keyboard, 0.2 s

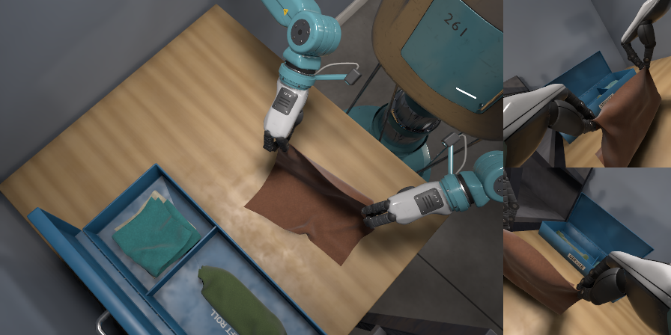R 65 774 283, 3 98 -19, -57 -14 -81, 0, tips 14 39 125, 23 47 125, 5 48 125. L 228 779 150, -46 89 -2, 79 42 44, 0, tips 13 -41 125, 22 -50 126, 4 -50 126. Base. Camera 1773, 1 96 29, 100 -1 0

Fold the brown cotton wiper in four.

R> d6 f8 w8 i1 L> d6 f8 w8
